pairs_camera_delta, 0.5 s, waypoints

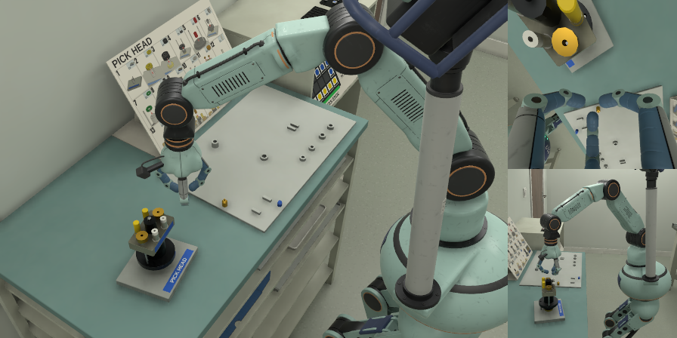R -154 54 1223, -1 72 69, -11 -69 72, 23, tips 0 -20 132, 17 9 133, -17 10 133. Base. Camera 1041, 1 -71 -70

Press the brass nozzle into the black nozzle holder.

position x=+65 y=-7 z=+85 rotation rx=+1.4 ry=-24.9 rz=-24.3 grip=-1 index index_x=+0 index_y=+0 index_z=+0 middle middle_x=+0 middle_y=+0 middle_z=+0 | base forward=+0 left=+0 turn_left=+0.0
